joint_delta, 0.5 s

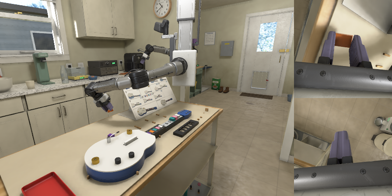R joints 135 72 -115 121 88 -77 -138, 480 -361 333, 52 2 -85, 10 -99 4, 0. L joints 80 63 -92 72 113 -99 93, 482 479 77, -40 -35 -85, -92 16 37, 29. Torso joints 331. Base. Camera -44 1417 436, 25 -93 -27, -97 -25 -3

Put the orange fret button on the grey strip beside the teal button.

L517570518470476431418471 B500500500
